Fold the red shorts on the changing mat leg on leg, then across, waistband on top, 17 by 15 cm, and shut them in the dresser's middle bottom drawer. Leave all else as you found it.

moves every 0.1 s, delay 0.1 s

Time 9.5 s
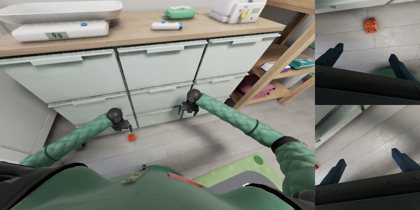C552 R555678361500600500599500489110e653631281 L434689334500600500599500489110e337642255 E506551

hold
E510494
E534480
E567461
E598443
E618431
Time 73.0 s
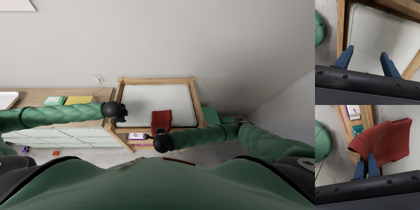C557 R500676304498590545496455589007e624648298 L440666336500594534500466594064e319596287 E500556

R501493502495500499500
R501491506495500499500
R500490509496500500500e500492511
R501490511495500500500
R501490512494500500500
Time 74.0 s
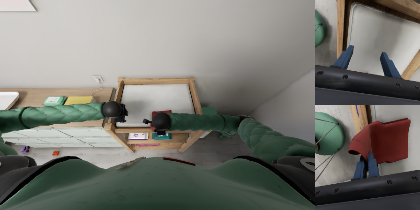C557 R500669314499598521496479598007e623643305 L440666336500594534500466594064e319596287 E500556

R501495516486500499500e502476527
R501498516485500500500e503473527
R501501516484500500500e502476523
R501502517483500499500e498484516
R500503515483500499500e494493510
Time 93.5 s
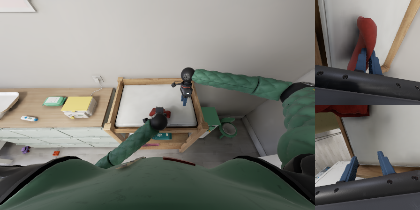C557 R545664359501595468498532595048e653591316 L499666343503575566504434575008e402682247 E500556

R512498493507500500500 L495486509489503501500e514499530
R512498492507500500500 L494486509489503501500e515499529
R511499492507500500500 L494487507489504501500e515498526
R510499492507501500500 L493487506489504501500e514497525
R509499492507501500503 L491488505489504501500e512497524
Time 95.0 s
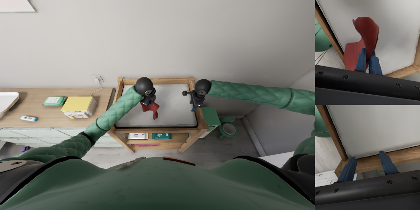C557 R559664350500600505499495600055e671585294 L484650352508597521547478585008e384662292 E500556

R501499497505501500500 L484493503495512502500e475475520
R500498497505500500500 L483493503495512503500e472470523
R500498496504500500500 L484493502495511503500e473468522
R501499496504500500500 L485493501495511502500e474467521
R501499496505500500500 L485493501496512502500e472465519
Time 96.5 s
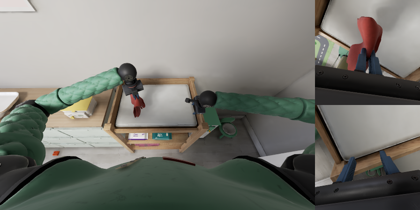C557 R561664346500595531500469595061e676585283 L461642355503600503593496537008e343612312 E500556

R499499497504500500500 L486495496499511501500
R499499497504500500500 L486495496500511501500
R499500498504500500500 L487496496500511501500
R499500498503500500500 L488497495499510501500
R499499498503500500500 L488496495499510502500
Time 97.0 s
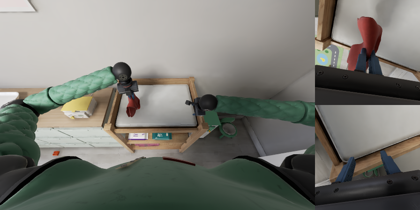C557 R562665345500593537500463593061e677586281 L454640354502600502599498516008e337607309 E500556

R499499498504500500500 L488496496500510502500
R499499498504500500500 L489497496500509501500
L493497497500506500500
R499499498
L499499499
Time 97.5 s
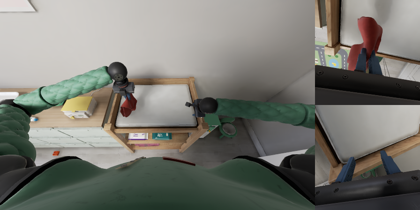C557 R561665345500591542500458591061e677586280 L449639352500600501600500501008e333603306 E500556

hold
hold
hold
hold
R498498499
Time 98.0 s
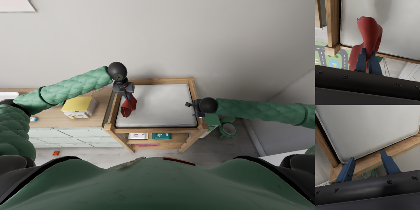C557 R561665345500591542500458591061e677586280 L449639352500600501600500500008e333603306 E500556

hold
hold
R499499499
hold
hold
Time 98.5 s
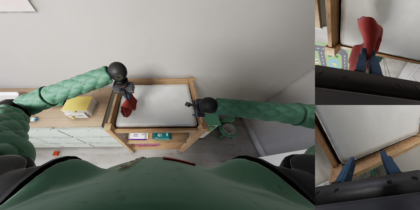C557 R561665345500591542500458591061e677587280 L449639352500600501600500500008e333603306 E500556

hold
hold
hold
hold
hold
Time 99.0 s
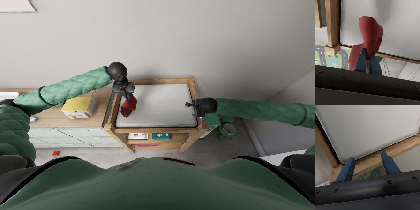C557 R561665345500591542500458591061e677587280 L449639352500600501600500500008e333603306 E500556

hold
hold
hold
hold
hold
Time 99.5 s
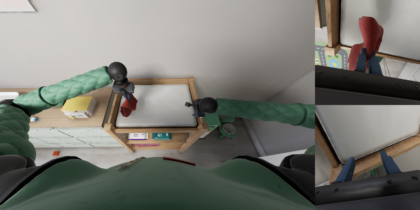C557 R561665345500591542500458591061e677587280 L449639352500600501600500500008e333603306 E500556

hold
hold
hold
hold
hold
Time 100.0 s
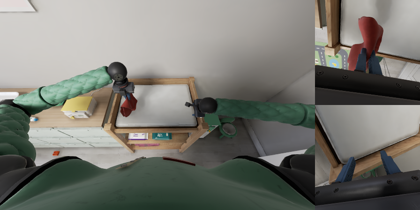C557 R561665345500591542500458591061e677587280 L449639352500600501600500500008e333603306 E500556

hold
hold
hold
hold
hold
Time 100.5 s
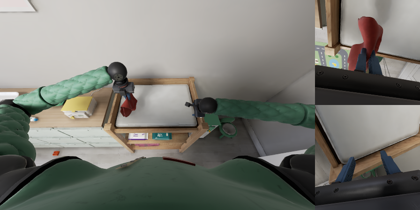C557 R561665345500591542500458591061e677587280 L449639352500600501600500500008e333603306 E500556

B499503500
B499506500
B498509500
B497513500
B497517500
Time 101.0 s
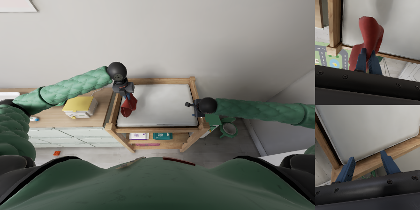C557 R560665345500591542500458591061e676587280 L448639352500600501600500500008e333603306 E500556

B496520500
B495522501
B494525501
B494529500
B494532500
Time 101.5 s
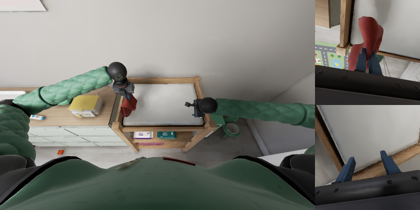C557 R561665345500591542500458591061e678587281 L448639352500600501600500500008e334603306 E500556

B493535500
B492538500
B491540501
B490543501
B490546500
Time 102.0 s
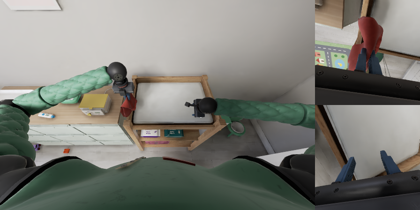C557 R561665345500591542500458591061e676587280 L448639352500600501600500500008e332603306 E500556

B490548500
B490550501
B489553501
B489556499
B488557501
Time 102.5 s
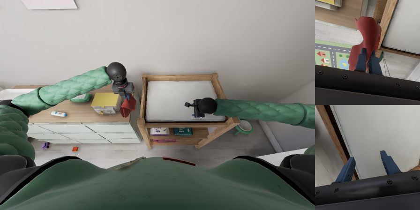C557 R558666342499591542500458591061e674587277 L446639349499600500600501500008e330602301 E500556

B487558501
B487559501
B487560501
R503504502 B487562501
B487564501
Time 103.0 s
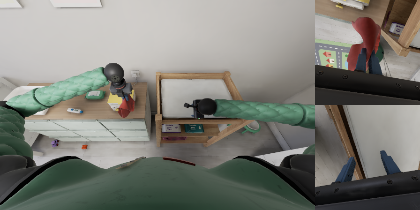C557 R558664342500590543500457590061e677588280 L446639349500600501600500500008e331601301 E500556

B487564501
B487564501
B486567501
B486565500
B486568500
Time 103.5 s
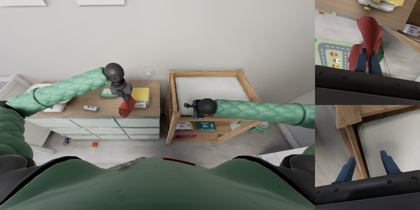C557 R557664341500591542500458591061e673588277 L445639348500600501600500500008e326601299 E500556

B485568500
B483566499
B482566497
B482566494
B482566495
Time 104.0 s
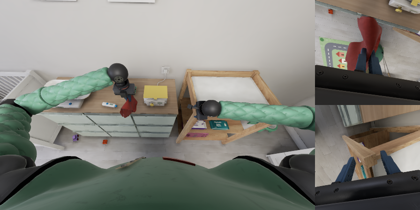C558 R565664339500591543500457591061e687585272 L453639346501600501600499500008e342604302 E500556

B482566498
B484564503
B488560505
B490559504
B491557502
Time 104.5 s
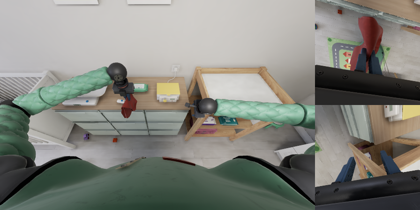C557 R561665346500590543500457590061e680588283 L449639353500600501600500500008e336604308 E500556

B491556501
B491555501
B491552501
B490550501
B489550501
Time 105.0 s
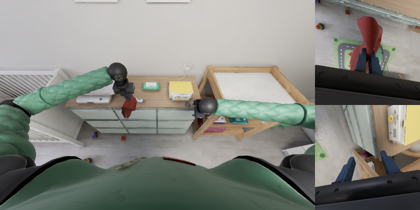C557 R561666344500591542500458591061e680588280 L449640352500600501600500500008e336604306 E500556

B490546500
B491544500
B492541500
B492538501
B492535501
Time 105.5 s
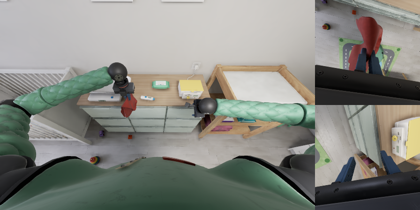C557 R561666345500591542500458591061e679588281 L449640352500600501600500500008e336605306 E500556

B493533500
B494530500
B494528500
B495523500
B496520500
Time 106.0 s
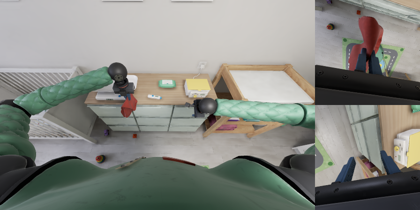C557 R561666345500591542500458591061e678588281 L449640352500600501600500500008e335604306 E500556

B496518501
B497514500
B498510500
B499507500
hold
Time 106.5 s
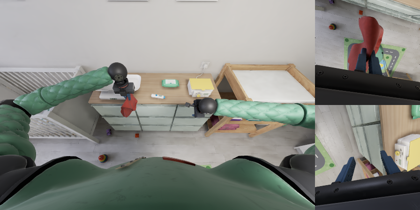C557 R561666345500591542500458591061e678588281 L449640352500600501600500500008e334604306 E500556

hold
hold
hold
hold
hold
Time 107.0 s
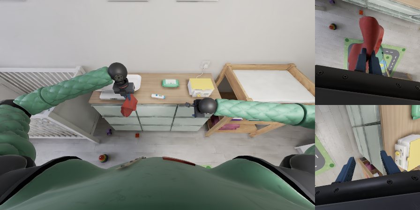C557 R561666345500591542500458591061e676588280 L449640352500600501600500500008e333604306 E500556

hold
hold
hold
hold
hold
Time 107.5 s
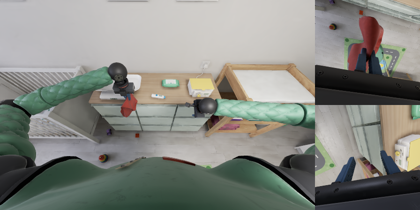C557 R561666345500591542500458591061e677588280 L449640352500600501600500500008e333604306 E500556

hold
hold
hold
hold
hold
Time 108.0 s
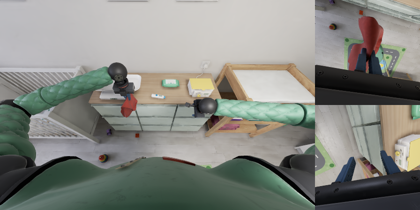C557 R561666345500591542500458591061e677588280 L449640352500600501600500500008e333604306 E500556

hold
hold
hold
hold
R499502499 L499502499
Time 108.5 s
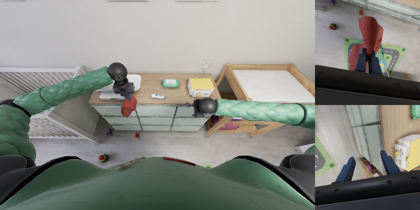C557 R561666345500591542500458591061e677588280 L449640352500600501600500500008e333604306 E500556

R499505499e499505503 L499505499e502505503
R499509499e499509503 L499509499e502509503
R500512499e499512503 L500512499e502512503
R500514499e499514503 L500514499e502514503
R500518499e499518503 L499518498e502518503
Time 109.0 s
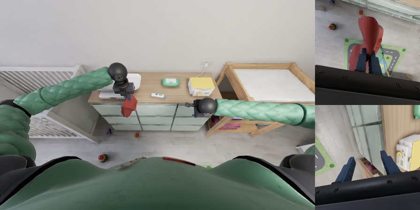C557 R561666345500591542500458591061e677588281 L449640352500600501600500500008e333604306 E500556

R499521499e499521503 L499521498e502521503
R499523499e499522503 L499523499e502522502
R499526499e498522503 L500526499e502522502
R499526499e498522503 L500526499e502522502
R500522498e499521503 L499522499e502521502
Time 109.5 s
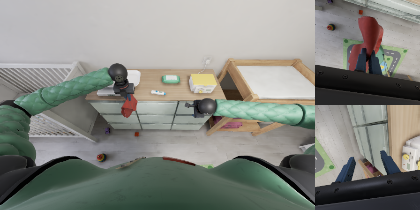C557 R561667345500591542500458591061e676588281 L449642352500600501600500500008e333604306 E500556

R500520499e499520503 L499520499e502520502
R499519499e499519503 L499519499e502519503
R499519499e499519503 L500519499e502519503
R500519499e499519503 L500519499e502519503
R500520499e499519503 L499520499e502519503
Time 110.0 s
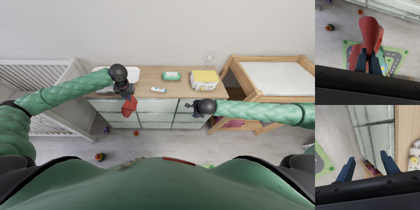C557 R561667345500591542500458591061e676588281 L449642352500600501600500500008e333604306 E500556

R500522499e499521503 L499522499e501521502
R499521499e499521503 L499521499e502521503
R499521499e499521503 L500521499e502521503
R499520499e499520502 L500520499e502520503
R500521499e499520502 L499521498e502520502
